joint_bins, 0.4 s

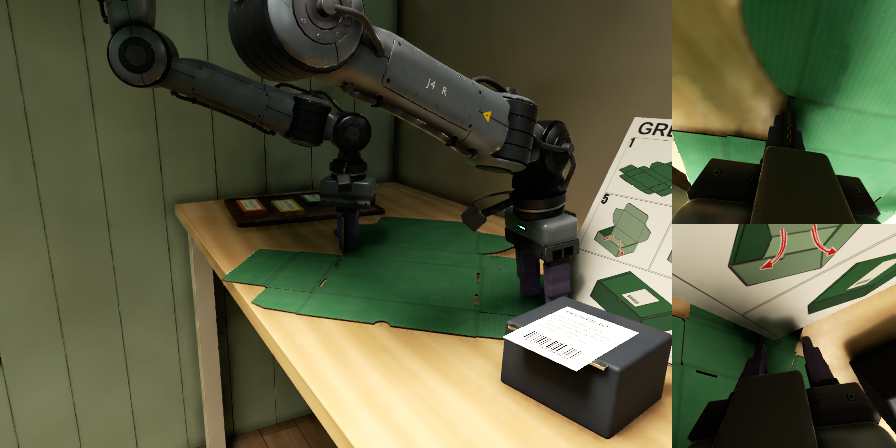R joints 13 5 -8 61 -6 -64 25, 514 -245 29, 17 -4 -99, -21 -98 0, 50. L joints 0 -2 -20 74 7 -75 62, 390 112 21, 0 0 -100, 74 -67 0, 6. Torso joints 631. Base. Camera -31 -716 322, 41 87 -28, 90 -43 0

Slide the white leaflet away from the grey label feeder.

135 129 130 115 126 134 126 136 127 129 129 129 128 128 127 0 128 128 128 128
